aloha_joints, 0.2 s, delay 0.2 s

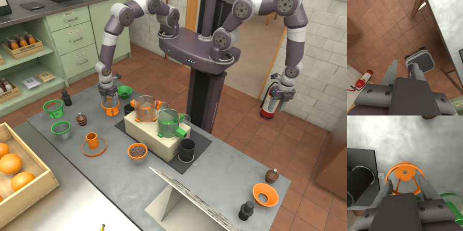R joints 4 57 29 70 0 24 -22, 495 -220 75, 0 0 -100, 31 -95 0, 71. L joints 96 23 36 103 0 18 -49, 23 522 198, 0 1 -100, 73 -68 -1, 42. Torso joints 825. Base. Camera 1003 676 903, -56 -47 -68, -67 74 4
[1.683, 0.394, 0.625, 1.803, 0.001, 0.312, -0.860, 0.44, 0.074, 0.996, 0.503, 1.219, 0.002, 0.426, -0.386, 0.76, 0.825, 0.000, 0.000, 0.000]

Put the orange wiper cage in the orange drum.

[1.683, 0.394, 0.625, 1.803, 0.002, 0.313, -0.861, 0.44, 0.074, 0.980, 0.503, 1.230, 0.003, 0.436, -0.388, 0.83, 0.825, 0.000, 0.000, 0.000]
